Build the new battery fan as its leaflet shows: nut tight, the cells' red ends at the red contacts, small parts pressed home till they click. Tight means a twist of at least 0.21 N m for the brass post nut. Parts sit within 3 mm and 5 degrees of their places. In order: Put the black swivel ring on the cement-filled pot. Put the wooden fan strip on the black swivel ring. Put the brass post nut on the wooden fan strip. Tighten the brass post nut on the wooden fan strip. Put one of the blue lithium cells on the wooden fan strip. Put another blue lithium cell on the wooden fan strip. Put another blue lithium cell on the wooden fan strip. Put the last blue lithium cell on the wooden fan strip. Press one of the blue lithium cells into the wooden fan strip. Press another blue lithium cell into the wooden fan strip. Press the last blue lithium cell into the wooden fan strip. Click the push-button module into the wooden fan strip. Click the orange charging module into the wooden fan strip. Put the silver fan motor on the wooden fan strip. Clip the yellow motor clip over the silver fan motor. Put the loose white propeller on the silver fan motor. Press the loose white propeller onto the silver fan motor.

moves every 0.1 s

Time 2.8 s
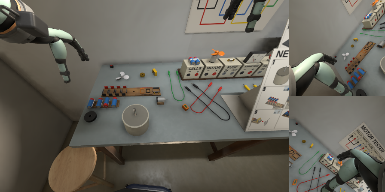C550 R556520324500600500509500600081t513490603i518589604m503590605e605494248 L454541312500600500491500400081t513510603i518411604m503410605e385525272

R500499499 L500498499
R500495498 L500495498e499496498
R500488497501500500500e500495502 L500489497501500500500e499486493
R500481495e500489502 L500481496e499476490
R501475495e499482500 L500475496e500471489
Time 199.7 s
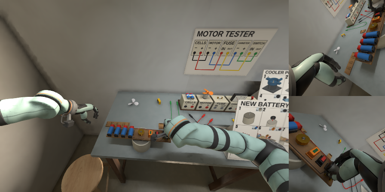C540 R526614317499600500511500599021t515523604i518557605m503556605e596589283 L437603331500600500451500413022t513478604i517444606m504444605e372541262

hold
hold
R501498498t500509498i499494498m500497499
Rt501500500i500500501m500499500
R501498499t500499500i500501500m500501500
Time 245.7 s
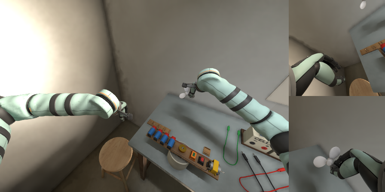C540 R567596366495599512532491594000t513533604i518543604m503542604e606575281 L475601333500600500488500401022t513478604i518443605m503443605e398554298

R493498483508469499500
R494499483508469500500
R494500483507469502500
R494501484506469504500
R495501484505469506500
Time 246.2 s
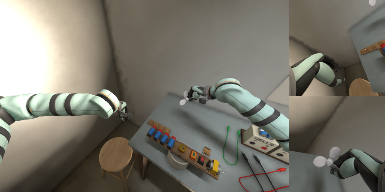C540 R563596357485597520475477594000t513533604i518543604m503542604e617578268 L475601333500600500488500401022t513478604i518443605m503443605e398554298

R495502485505469507500
R495502485505469508500
R495502486505469508500
R495502486504469508500
R495502486504469508500
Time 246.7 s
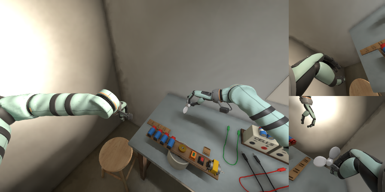C540 R560598350465593514435465567000t513533604i518543604m503542604e618583264 L475601333500600500488500401022t513478604i518443605m503443605e398554298

R494502486505470508500t498511496i499496499m501495497
R494502487504472507500
R495502490503479505500
R496501494502487503500
R498499496500493502500
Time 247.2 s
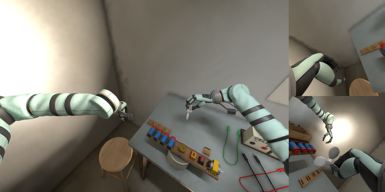C540 R557599343450587500416452525000t513533604i517544605m503541604e612587270 L475602333500600500488500401022t513478604i518443605m503443605e398554298

hold
R500499499500500500500
hold
hold
B497502492
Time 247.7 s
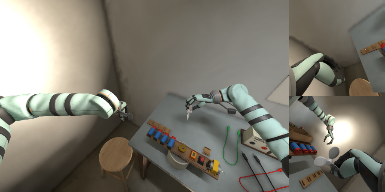C540 R557599343449586499416451524000t513533604i517544605m503541604e611587271 L475602333500600500488500401022t513478604i518443605m503443605e398554298

B493506479
B489511465
B485515453
Rt497511496i500495498 B481517443
B479520435
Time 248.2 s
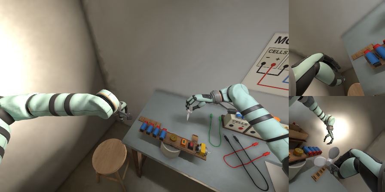C540 R557599342449586499416451524000t513533604i517543605m503541604e611587274 L475601333500600500488500401022t513478604i518443605m503443605e397554297

B478522430
B478522429
B478521432
B480519437
B483517445
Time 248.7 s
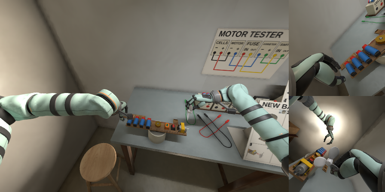C540 R557599343449586499416451524000t512533604i517543605m503541604e611587274 L475601334500600500488500401022t513478604i518443605m503443605e397554298

B486514455
B490509469
B494505483
hold
hold
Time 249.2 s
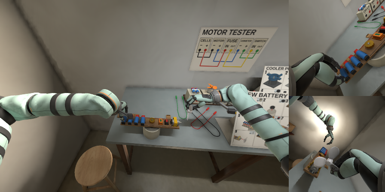C540 R557599343449586499416451524000t512533604i517543605m503541604e612587271 L475602334500600500488500401022t513478604i518443605m503443605e398554299

hold
hold
hold
hold
hold
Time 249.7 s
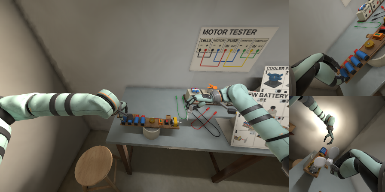C540 R557599343449586499416451524000t512533604i517543605m503541604e612587270 L475601333500600500488500401022t513478604i518443605m503443605e398554298

hold
hold
hold
R499501499502499499500
R499505498503497499500
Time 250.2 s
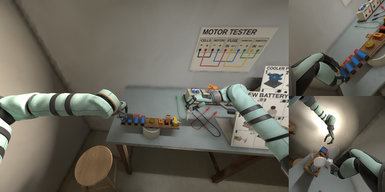C540 R557600343450587499416451523000t512533604i517543605m503541604e611587270 L475602333500600500488500401022t513478604i518443605m503443605e398554298

R499510498506495498500
R498514498508494497500t497512495i500496498m500496498
R498517498509493497500
R499518498510492496500
R498517498510492496500
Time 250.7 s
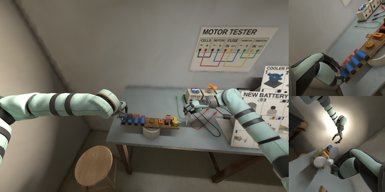C540 R556609343455589508411454503000t512533604i517544604m503542604e608591271 L475602333500600500488500401022t513478604i518443605m503443605e398554298

R498515498509493496500
R499511498507495497500
R500506498504497499500
R500502499502498499500
hold
